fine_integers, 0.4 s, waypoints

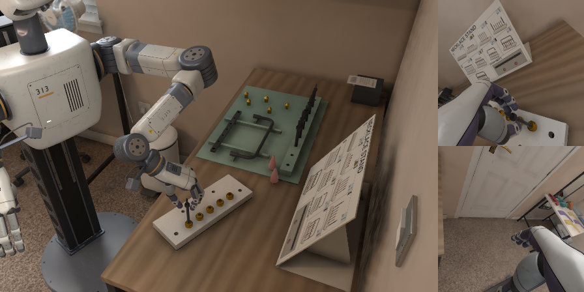R 442 -299 241, 0 0 -100, 91 -41 0, 96, tips 15 -12 123, 21 106 124, 4 106 125, -13 107 122, -28 104 102. L 571 69 115, 7 9 -99, -76 -64 -12, 21, tips 14 -28 125, 24 -63 125, 6 -65 126, -9 -41 63, -21 -40 57. Base. Camera 1135 -402 897, -54 57 -62, 73 68 -1
44206,-29880,24106,26367,17021,-61,9600,1495,-1204,12306,2111,10565,12424,395,10633,12532,-1254,10669,12163,-2813,10436,10222,57087,6905,11535,-27421,12771,-378,2058,1437,-2825,12469,2383,-6270,12490,575,-6497,12571,-946,-4077,6260,-2138,-4018,5688,0,0,0

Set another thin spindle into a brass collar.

44296,-29871,24113,26368,17019,-61,9600,1492,-1200,12307,2112,10562,12425,393,10631,12533,-1256,10666,12164,-2814,10435,10224,57087,6905,13535,-27422,12771,-379,2104,1453,-2821,12476,2383,-6390,12494,574,-6481,12567,-1046,-4076,6539,-2127,-3948,5825,10,-40,2
